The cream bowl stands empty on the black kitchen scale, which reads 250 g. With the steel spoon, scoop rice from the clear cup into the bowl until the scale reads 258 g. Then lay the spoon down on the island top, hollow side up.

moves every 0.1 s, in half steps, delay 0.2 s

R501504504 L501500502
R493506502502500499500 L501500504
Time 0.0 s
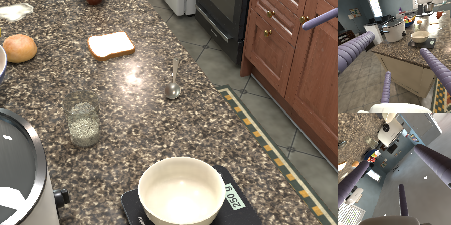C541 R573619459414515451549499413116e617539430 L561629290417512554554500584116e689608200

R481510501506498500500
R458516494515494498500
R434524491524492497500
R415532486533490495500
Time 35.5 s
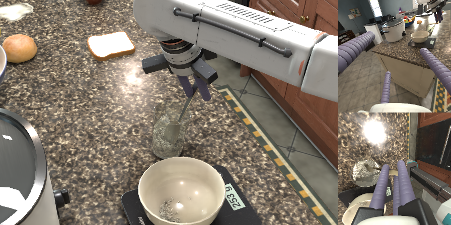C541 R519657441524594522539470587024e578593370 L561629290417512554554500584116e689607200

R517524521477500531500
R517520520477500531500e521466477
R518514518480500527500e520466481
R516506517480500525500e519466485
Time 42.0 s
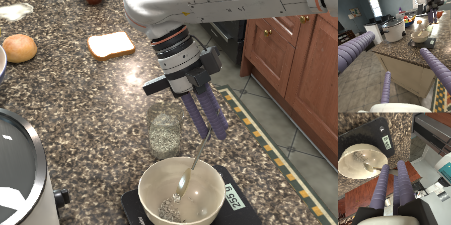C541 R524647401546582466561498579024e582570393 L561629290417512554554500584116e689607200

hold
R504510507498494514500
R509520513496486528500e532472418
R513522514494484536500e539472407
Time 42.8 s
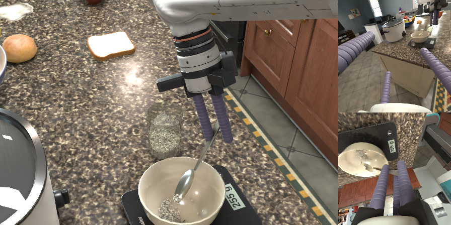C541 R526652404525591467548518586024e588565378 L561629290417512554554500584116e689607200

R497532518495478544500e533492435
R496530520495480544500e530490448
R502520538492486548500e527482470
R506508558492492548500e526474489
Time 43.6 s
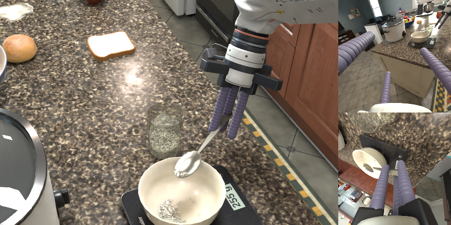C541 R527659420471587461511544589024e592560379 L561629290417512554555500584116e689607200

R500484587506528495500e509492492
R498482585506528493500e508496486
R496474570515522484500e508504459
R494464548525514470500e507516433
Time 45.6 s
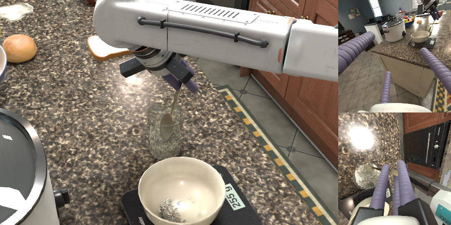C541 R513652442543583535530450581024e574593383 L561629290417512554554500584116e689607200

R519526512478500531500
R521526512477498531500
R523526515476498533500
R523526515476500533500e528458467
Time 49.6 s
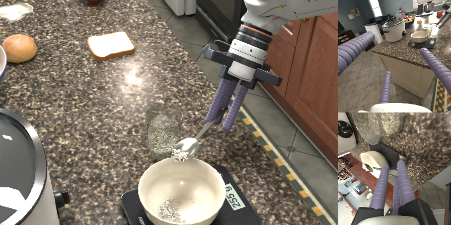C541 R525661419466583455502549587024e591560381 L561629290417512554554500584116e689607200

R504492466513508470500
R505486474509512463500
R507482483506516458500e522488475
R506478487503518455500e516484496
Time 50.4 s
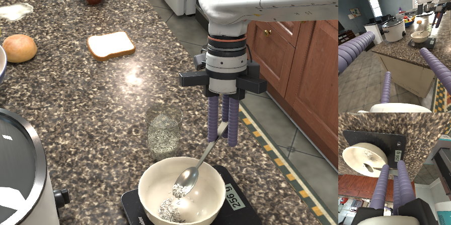C541 R527655406510595469537526589024e592561377 L561629290417512554554500584116e689607200

R490480491502518459500e482514528
R490482493502518463500
R490486493501516467500
R493490496500512477500
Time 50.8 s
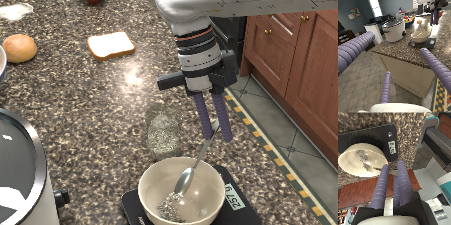C541 R525649403535588468554508583024e585566389 L561629290417512554554500584116e689607200

R494494498499508487500
R498498499500504494500
hold
hold
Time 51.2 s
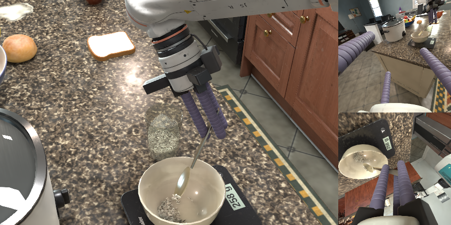C541 R523647402546582466561498579024e582569396 L561629290417512554554500584116e689607200

hold
hold
R497494495503508490500
R495486488506516481500
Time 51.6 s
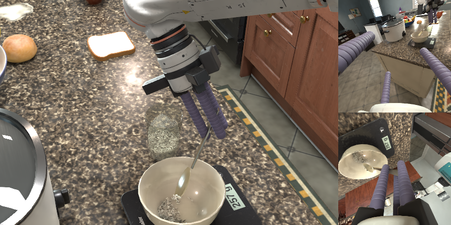C541 R523647402546582466561498579024e582569396 L561629290417512554554500584116e689607200

R492484485507520477500
R492486485507520477500
R490484485507520477500
R490486485507520477500
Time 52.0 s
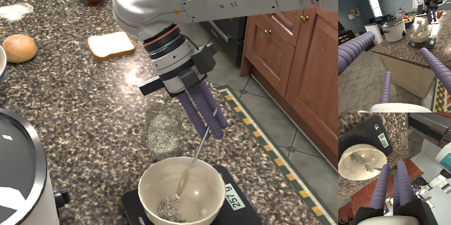C541 R522644399553577464569485571024e579574404 L561629290417512554554500584116e689607200

R490490491506518481500
R492494498
hold
hold
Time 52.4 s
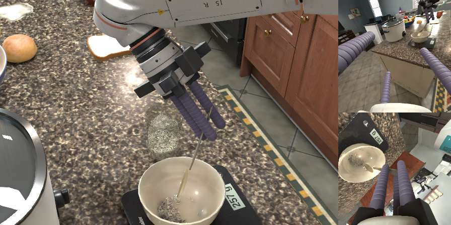C541 R520641396559571461574471560024e577579411 L561629290417512554554500584116e689607200

hold
hold
hold
hold
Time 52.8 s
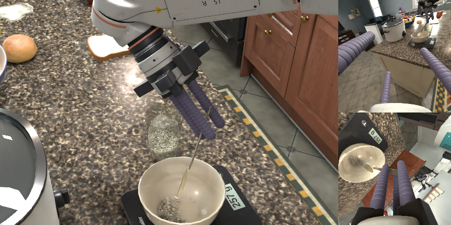C541 R520641396559571461575471560024e577579411 L561629290417512554554500584116e689607200

hold
hold
hold
hold
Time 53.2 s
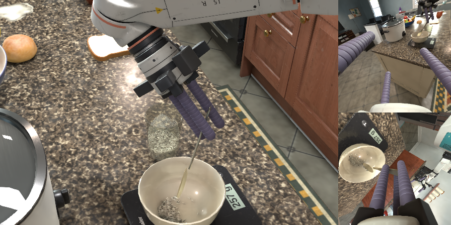C541 R520641396559571461575471560024e577579411 L561629290417512554554500584116e689607200

R505506504498494508500e514464465
R510510507496490515500
R511508512496488520500e531438451
R511510512498488522500e532436455
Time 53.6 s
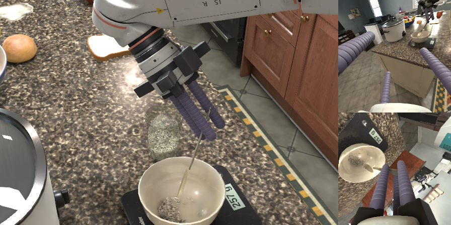C541 R521642396557572461574475563024e579575408 L561629290417512554554500584116e689607200

R512516516497486526500e538434457
R511520518496482530500e543434458
R512520516495480532500e545436453
R512520516497480532500e547440447
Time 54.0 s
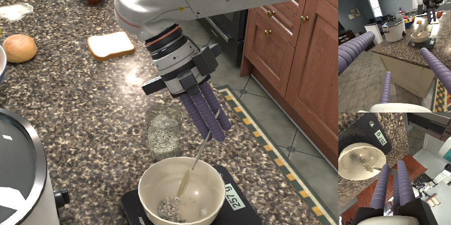C541 R524645398547581464571490570024e585564404 L561629290417512554554500584116e689607200

R510524517496480536500e547444447
R507528519495478540500e548448449
R507528521495476540500e546452455
R502530521495476540500e544456463
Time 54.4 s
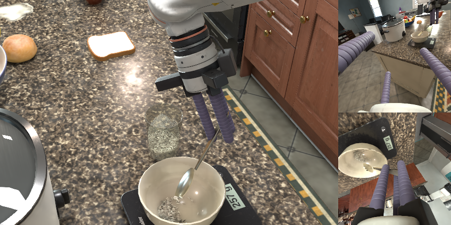C541 R527649401533589467561507579024e591556400 L561629290417512554554500584116e689607200

R496532522494476542500e541462472
R494534521494474542500e540464483
R495530526494476544500e539464495
R496522534494480544500e542462512
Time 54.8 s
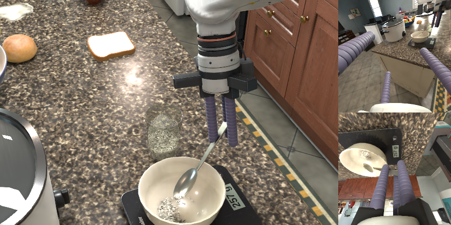C541 R527655405510594467541526587024e598549397 L561629290417512554554500584116e689607200

R498514543494486544500e547462532
R502502557494494542500e553460547
R507492575493502538500e559460555
R509486586497512524500
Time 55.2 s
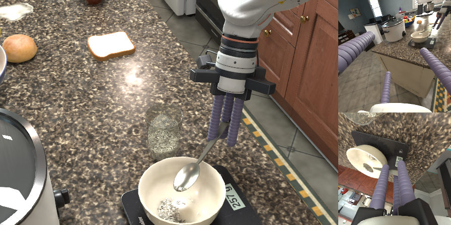C541 R526660413481590461514541590024e606542411 L561629290417512554555500584116e689607200

R505484591502522507500
R501484590505528497500
R498484587506530493500
R497476576514524487500
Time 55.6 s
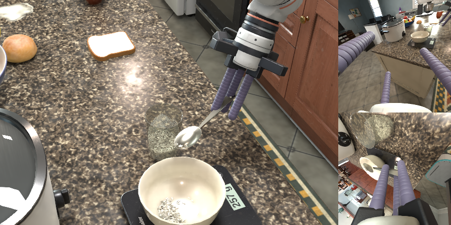C541 R528657432465586464519544588024e611540420 L561629291417512554554500584116e689607200

R493466558522518475500
R488458534530510463500
R481456509536502454500
R476460495539500451500
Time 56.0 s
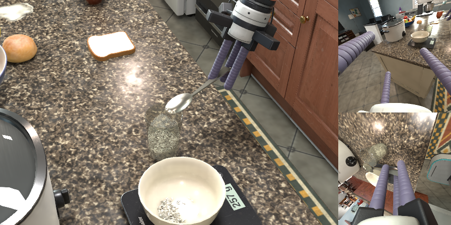C541 R527650447472594481539529587024e606542407 L561629291417512554554500584116e689607200

R475466486537500450500
R474474482534500454500e453564418
R473484480531500457500e454568437
R473492480528500460500e456570456
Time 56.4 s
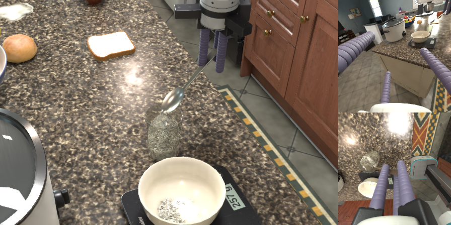C541 R522641445508599509542488590024e592556391 L561629290417512554554500584116e689607200

R473512478527498464500
R475536478524498467500
R482546484518500474500
R488544490514500481500
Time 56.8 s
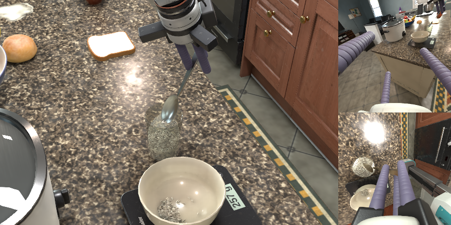C541 R516641440536588531534457584024e580574389 L561629290417512554554500584116e689607200

R497538497504500493500
R505532504494500507500
R512528510486500519500
R513526514480500525500
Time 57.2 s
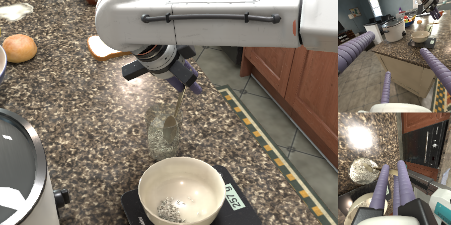C541 R514650438545581537529447580024e577582389 L560629290417512554554500584116e689607200

R514528517477500531500
R513530518476500533500e542432470
R515528521476500533500e543434479
R517526521476500533500e544434492
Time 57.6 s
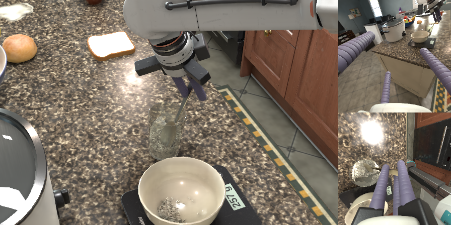C541 R517656440528593524538467587024e583570387 L561629290417512554554500584116e689607200

R517526520474500532500e547434503
R517524520476500533500
R517518520477500529500
R518508518480500527500
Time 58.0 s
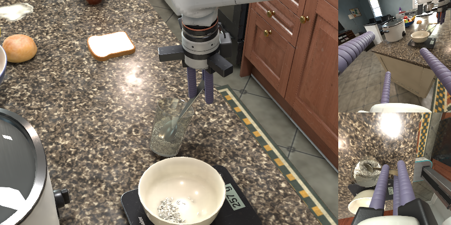C541 R521661444504600506543493590024e590558394 L561629290417512554555500584116e689607200

R516500515483500524500
R514494510483500522500
R507486506487500517500
R499476502491500510500
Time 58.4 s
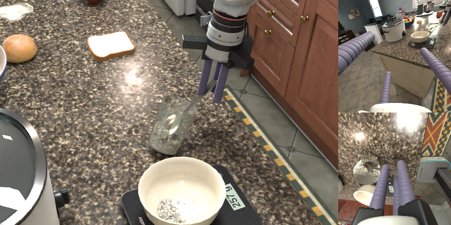C541 R525662447484598491542515590024e598548406 L561629290417512554554500584116e689607200

R492460498504500493500e515482440
R491442495517500476500e497500401
R486434492524500467500e489512393
R484436489525500465500e487520409
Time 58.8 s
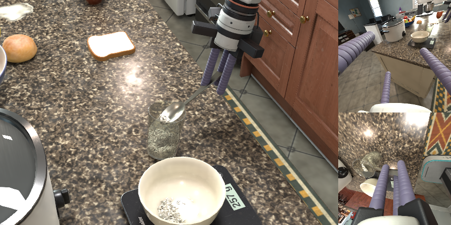C541 R524655447482598489542517589024e600547402 L561629291417512554554500584116e689607200

R489452495518500474500e494516434
R493478502510500486500
R499494504
hold
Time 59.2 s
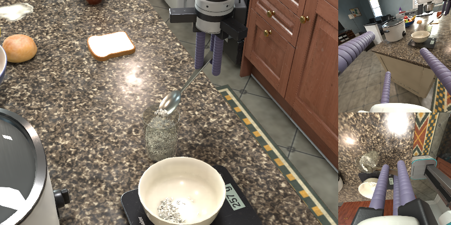C541 R522642445504600505543493590024e595552393 L561629290417512554554500584116e689607200

hold
hold
R498502501
R499502504
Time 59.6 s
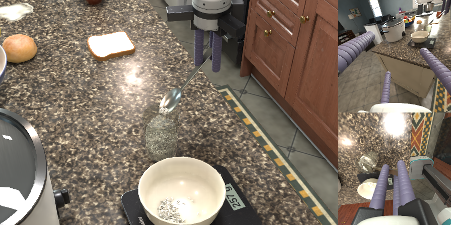C541 R522642445504600506543492590024e595552393 L561629290417512554554500584116e689607200

hold
R499502504
R499502504
hold
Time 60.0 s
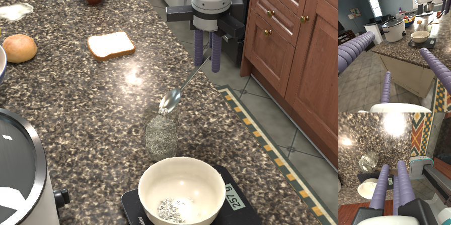C541 R522642445505600506543492590024e595552393 L561629290417512554554500584116e689607200

hold
R503506503497500503500
R505510504493498508500
R510518503487498517500
R514524502480498525500
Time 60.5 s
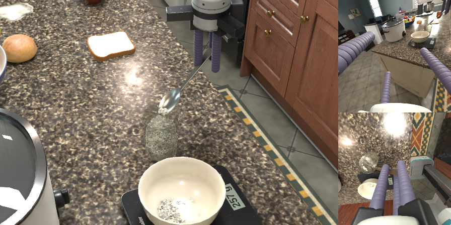C541 R522643445503600505543494590024e596551394 L561629290417512554554500584116e689607200

R516530503475496530500
R515534500472496533500
R511540497471496535500e559456557
R508540494471496535500e557464569
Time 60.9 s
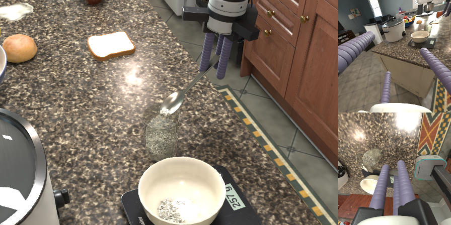C541 R525648445484598489539517590024e605543406 L561629290417512554555500584116e689607200

R504538487474494534500e553476576
R500534477475490530500e542486562
R500528465481486522500e523494529
R497522453487482515500e512494508
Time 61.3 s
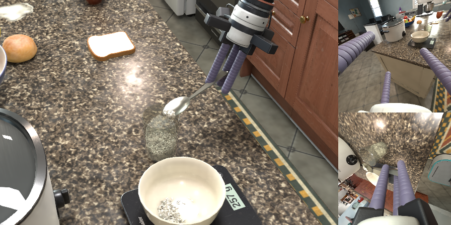C541 R526656443462588471530542586024e611540423 L561629290417512554554500584116e689607200

R494514440494476507500
R497510432498474501500
R497508432503476497500
R497508437508480494500
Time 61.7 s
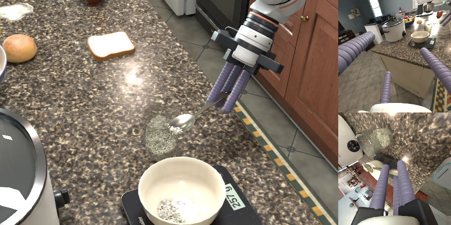C541 R526660432458579456512553584024e612543431 L561629290417512554554500584116e689607200

R496506441513488491500
R497504445517496486500e495478380
R502496451517502478500
R506492458515508471500e503490382
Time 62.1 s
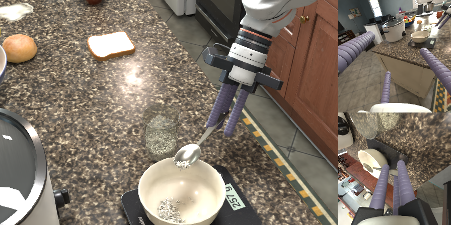C541 R525662416469585457503546589024e607542416 L561629290417512554554500584116e689607200

R508486471510514465500
R509480484505518462500
R508476488503520459500
R506474487504522457500
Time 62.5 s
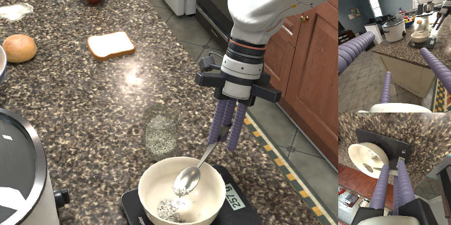C541 R527659407487594468519534592024e604543399 L561629290417512554554500584116e689607200

R502474486504522457500
R498474485502522457500
R496474484502522457500e469532485
R491476487502522457500
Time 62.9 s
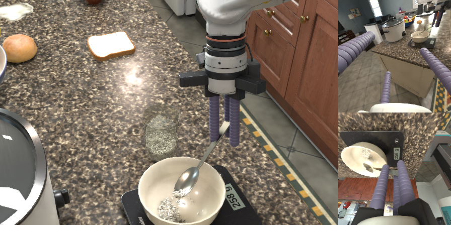C541 R527653404513595472543520588024e597549396 L561629290417512554554500584116e689607200

R489480488503520461500
R489482488502520463500
R488482490502518465500
R488484492501518467500
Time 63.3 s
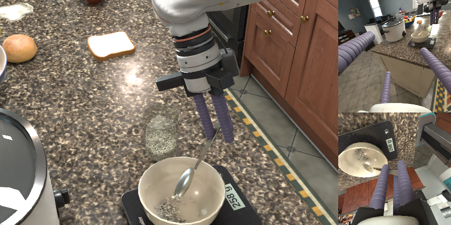C541 R525647401537588470560502580024e588560401 L561629290417512554554500584116e689607200

R488490492502516471500
R489494495502510480500
R494496500499506487500
hold
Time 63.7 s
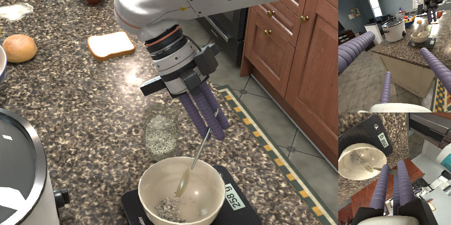C541 R522644398553578467567485572024e581571409 L561629290417512554554500584116e689607200

R499500502
hold
hold
hold
